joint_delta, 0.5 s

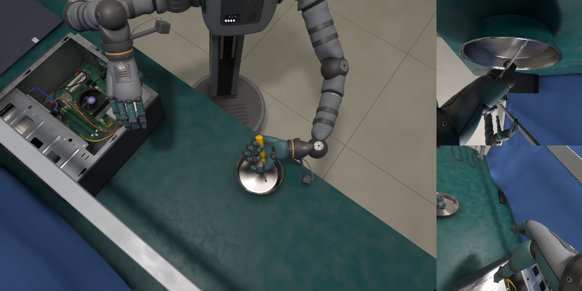R joints 96 76 -54 113 -94 98 -146, 403 -305 307, 0 0 -100, 100 0 0, 96, tips 15 -12 123, 21 106 124, 4 106 125, -13 107 122, -28 104 102. L joints 57 23 -65 53 -36 70 -60, 521 -44 125, 27 -89 36, 54 45 71, 0, tips 67 -89 55, 20 -42 63, 4 -46 66, -7 -33 64, -14 -30 60. Torso joints 634. Camera 807 -176 1034, -35 7 -93, 13 99 2

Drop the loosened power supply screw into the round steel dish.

R501502501502502501500500 L485535502584502462534500t497497496i500500500m500499499r497498496l503500500
